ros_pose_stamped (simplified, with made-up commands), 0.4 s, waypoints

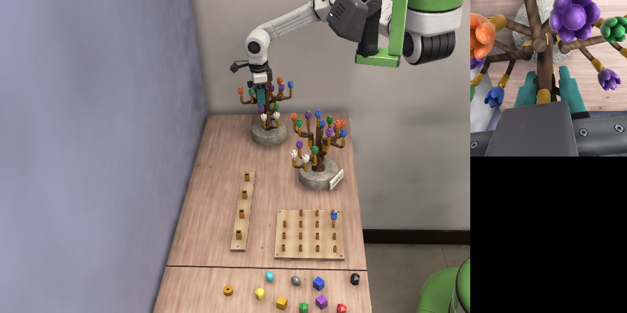R 889 -207 171, 1 0 -100, -45 89 0, 28. Base. Camera 246 1300 1149, 37 -71 -60, -92 -39 -10
pose: {position: {x: 0.8892, y: -0.2075, z: 0.1713}, orientation: {x: -0.232, y: 0.973, z: 0.000, w: 0.003}}
gripper: {position: 0.0278}
base: {forward: 0.0000, left: 0.0000, turn_left: 0.000}

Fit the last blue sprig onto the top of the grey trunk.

pose: {position: {x: 0.8678, y: -0.1854, z: 0.2980}, orientation: {x: -0.397, y: 0.918, z: -0.005, w: -0.009}}
gripper: {position: 0.0328}
base: {forward: 0.0001, left: -0.0001, turn_left: 0.000}
